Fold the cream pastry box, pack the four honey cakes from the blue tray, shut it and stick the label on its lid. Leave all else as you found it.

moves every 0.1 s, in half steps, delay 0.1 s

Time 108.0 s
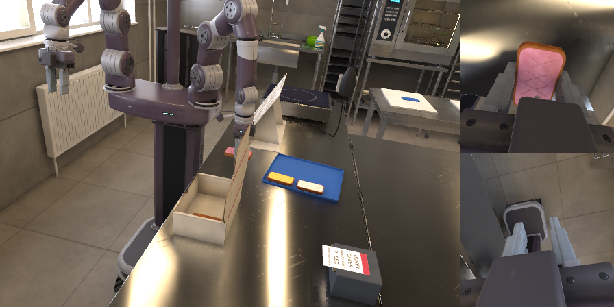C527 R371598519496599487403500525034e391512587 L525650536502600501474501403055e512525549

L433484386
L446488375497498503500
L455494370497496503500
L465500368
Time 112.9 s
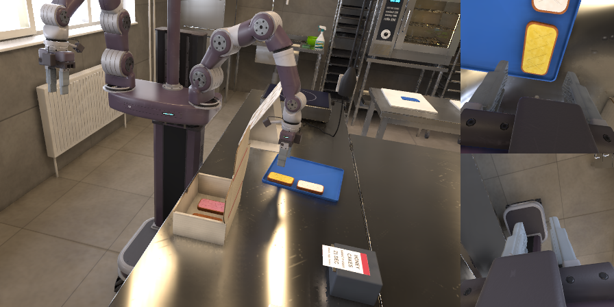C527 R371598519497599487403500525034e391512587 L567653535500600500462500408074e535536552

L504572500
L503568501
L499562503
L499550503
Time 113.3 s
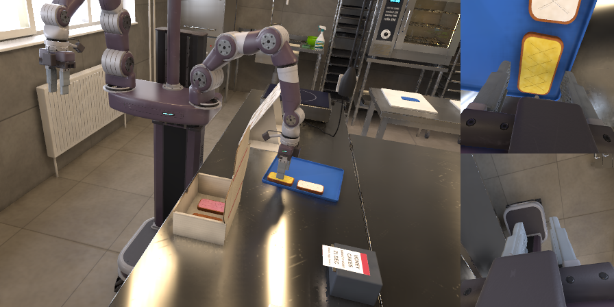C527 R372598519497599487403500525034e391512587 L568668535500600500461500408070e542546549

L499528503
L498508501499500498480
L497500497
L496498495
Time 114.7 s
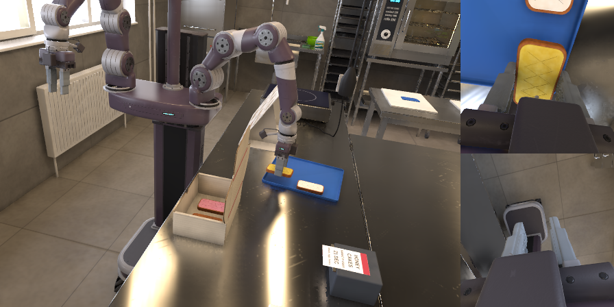C527 R372598519496599487403500525034e391512587 L563662535501600500462500408055e537541549

L362466514501494502500
L361468506501494502500e422454493
Re500500500 L366468491499492503500e419460484
L385468456499492503500
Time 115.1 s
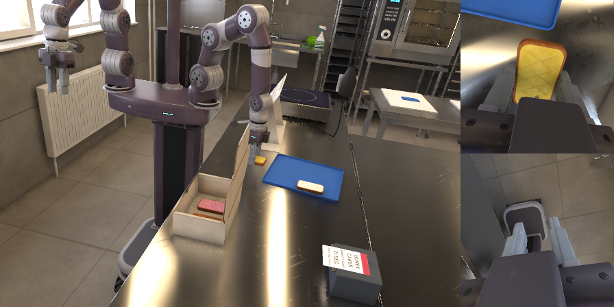C527 R371598519496599487403500525034e391512587 L535655537501600500466501406055e520530549

L405470418501494502500
L424472390501494504500
L436478377499494503500
L449486370497494503500
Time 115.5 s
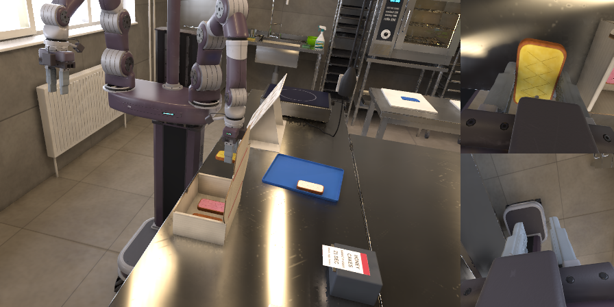C527 R371598519497599487403500525034e391512587 L514648522502600501471502404055e504525542

L460492366497496503500
L467498363497496503500
L469502362498496501500
L471504361498496501500
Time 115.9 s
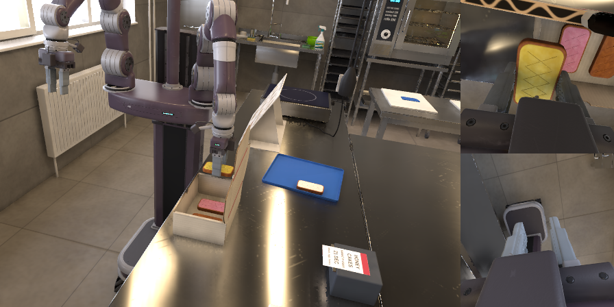C527 R371598519497599487403500525034e391512587 L505647494500600501474501403055e497530530

L473504367
L478504386496498501500
L483502415496498500500
L489500455
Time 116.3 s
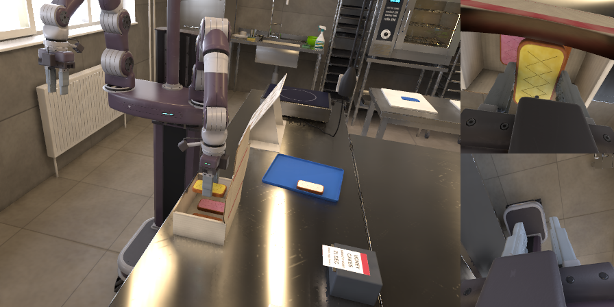C527 R371598519497599487403500525034e391512587 L499648467500600502476502403055e494542516

L494498485
hold
hold
L506530500
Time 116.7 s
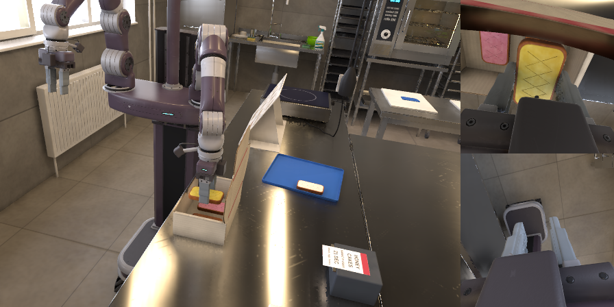C527 R371598519497599487403500525034e391512587 L498648461500600500477500403055e493545513

L510564498500498500500
L510584498
L506582498
L503566501
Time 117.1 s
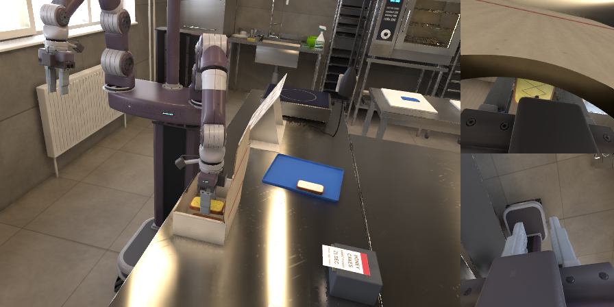C527 R371598519497599487403500525034e391512587 L499659460500600501478501403055e494553509

L500544504
L500522504
L499506503500500500514
L499500503500500500513
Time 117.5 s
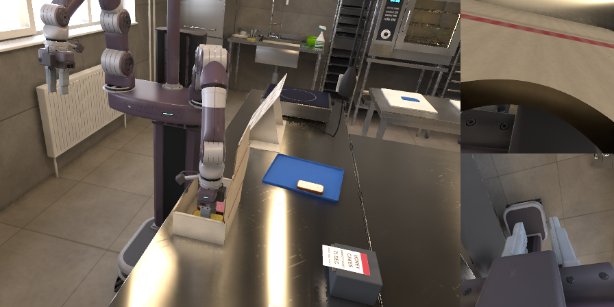C527 R371598519497599487403500525034e391512587 L500670460500600500478500403055e495560506

hold
hold
hold
hold
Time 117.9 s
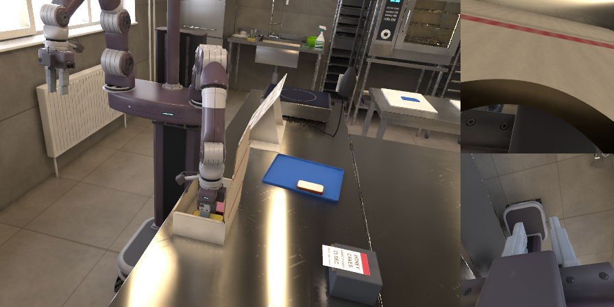C527 R371598519497599487403500525034e391512587 L500670460500600500478500403068e495560506

hold
L501462502
L501424504500500500508
L504398522
L505394547
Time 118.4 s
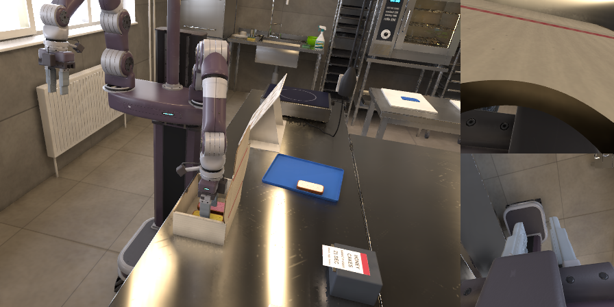C527 R371598519497599487403500525034e391512587 L500660461500600500477500403076e495555508

L510422584
L516458616502502499500
L518482632
L517488637503502501500
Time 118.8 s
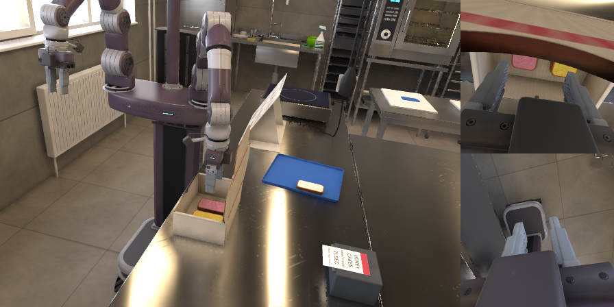C527 R371598519497599487403500525034e391512587 L503647480500600499477499403076e496537521

L519492636503502501500
L526496636503502501494
L535502632502502499500
L542508629502504499500
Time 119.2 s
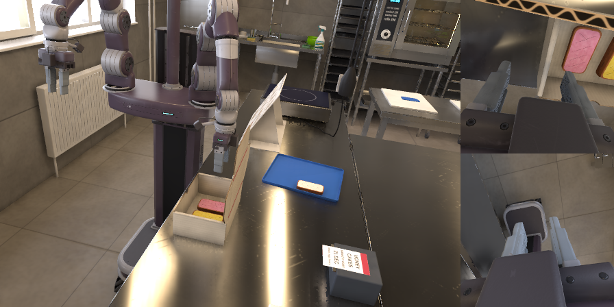C527 R371598519497599487403500525034e391512587 L508646507500600499475499403070e499527536

L550514627
L560518619
L581520591504502499500
L604522559504504499500
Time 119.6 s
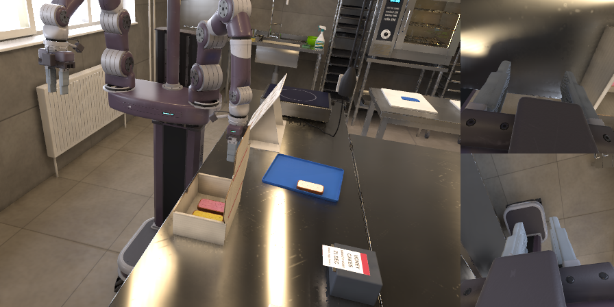C527 R371598519497599487403500525034e391512587 L521649532499600499473499404070e508525547

L621522521502504499500
L628520492
L631520478503502497500
L632520476
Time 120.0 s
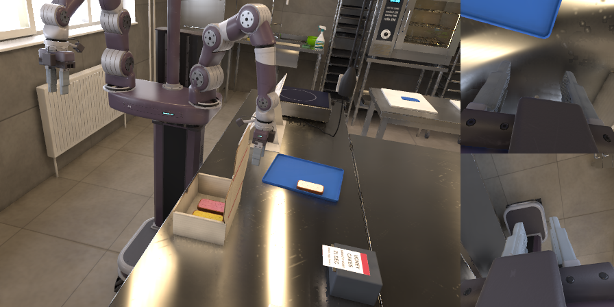C527 R371598519497599487403500525034e391512587 L546654534499600499471499404070e524531550

L632520476501502497500
L632518476499504498500
L631518474
L628518475500502496500
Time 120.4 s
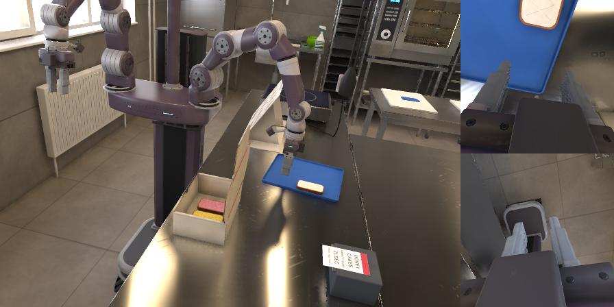C527 R371598519497599487403500525034e391512587 L574658528498600500469500405070e539542548

L606516479500502496500
L578510486
L544504492
hold
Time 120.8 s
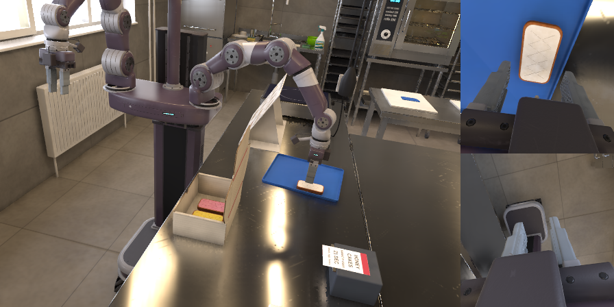C527 R372598519497599487403500525034e391512587 L594661524499600501468500405070e549555546

hold
hold
L503522503
L508544503
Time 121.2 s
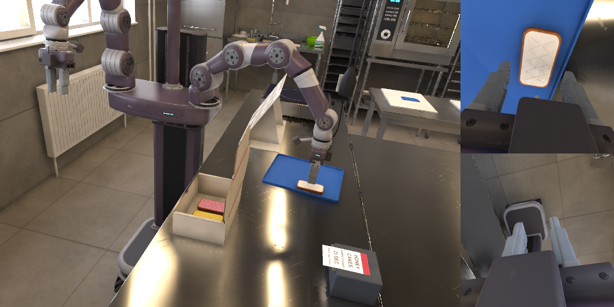C527 R371598519497599487403500525034e391512587 L594662524500600500468500405070e550556546

L506554504
L503546503
L499528503
L496508501499498498480
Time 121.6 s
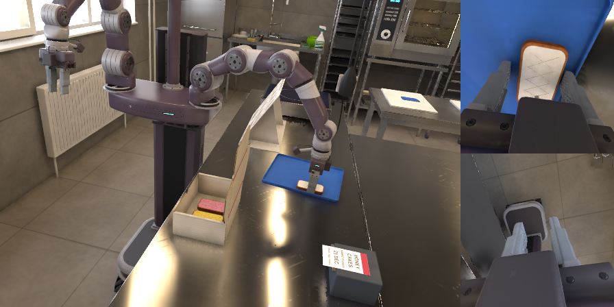C527 R372598519497599487403500525034e391512587 L596673524500600501468500405070e553564545

L495498498
L495498493500500500500
L498498494500500500491
L497498499
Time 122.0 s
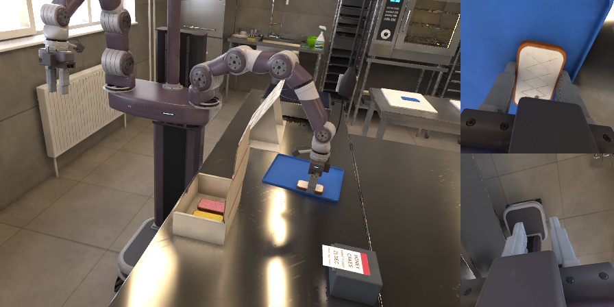C527 R371598519497599487403500525034e391512587 L595673523500600500468501405055e553565545

hold
hold
hold
L496462501
L486430503
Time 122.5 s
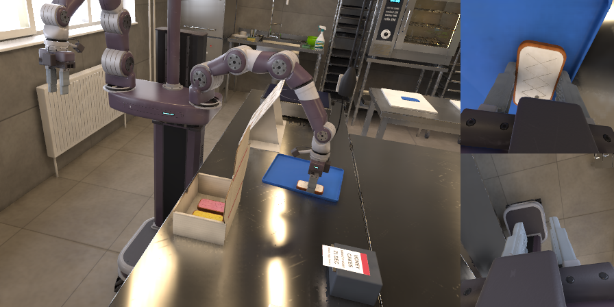C527 R371598519497599487403500525034e391512587 L595673523500600500469500405055e553565544

L447428512
L402448522
L378462527501498502500
L370472530
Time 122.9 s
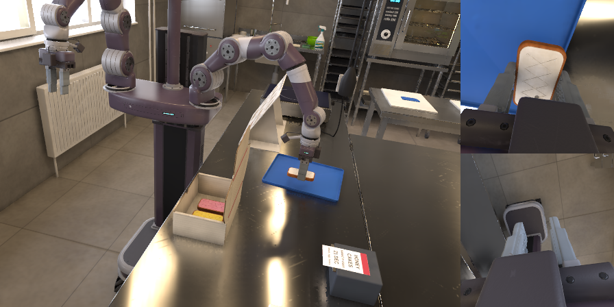C527 R371598519497599487403500525034e391512587 L581660526501600500469500405055e545550546

L368478531499496503500
L368478531
Re500502500 L368478531501498502500e439448504
L368478529501498504500
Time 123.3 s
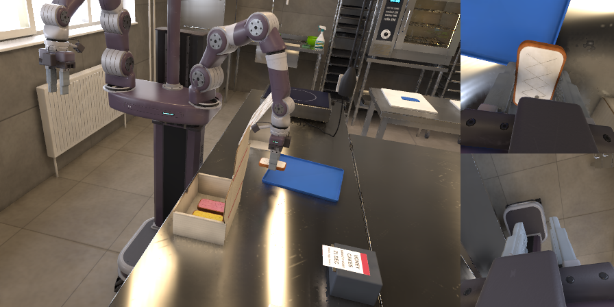C527 R372598519496599487403500525034e391512587 L554655533501600500471500404055e531536549

L368478524501496504500
L370478513501496502500
L383476478
L396476439499498503500
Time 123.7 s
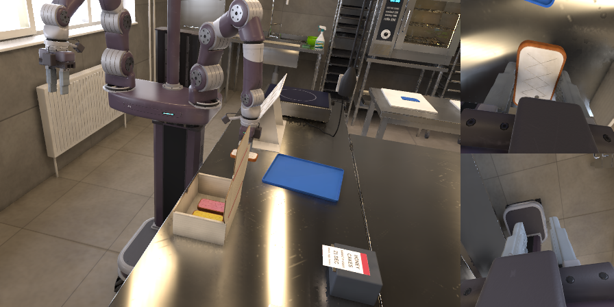C527 R371598519496599487403500525034e391512587 L527651536501600500473501404055e517527549

L417478405499498503500
L436482387499496503500
L449488376
L458494373
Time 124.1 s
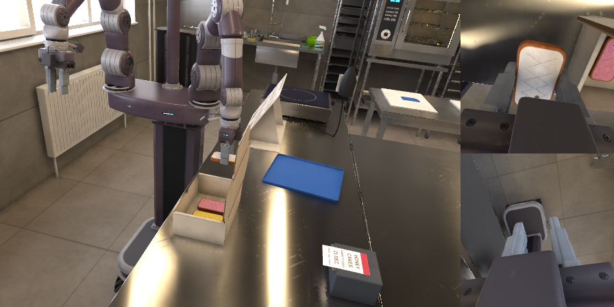C527 R371598519497599487403500525034e391512587 L511647516501600501475501403055e502525542

L466500370497496503500
L473504373
L481506392498498501500
L486504418497498499500
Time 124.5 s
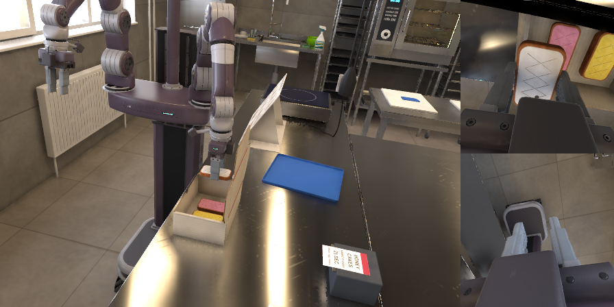C527 R371598519497599487403500525034e391512587 L504647490500600501477501403055e497531529

L492500456
L496498484
hold
hold
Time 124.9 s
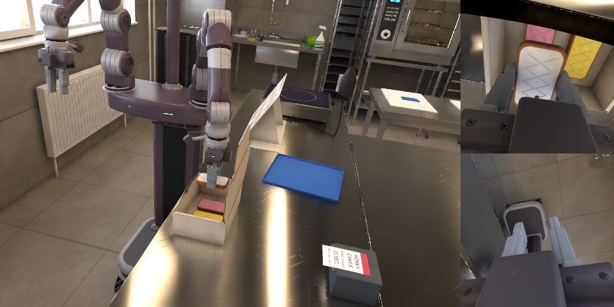C527 R371598519497599487403500525034e391512587 L502648481500600500478500402055e495535523

hold
hold
L501498502
hold
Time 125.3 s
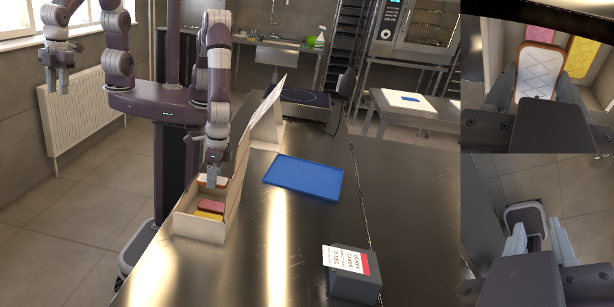C527 R371598519497599487403500525034e391512587 L502648481500600500478500403055e495536523

hold
L501498502
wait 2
L505530502
L511564502
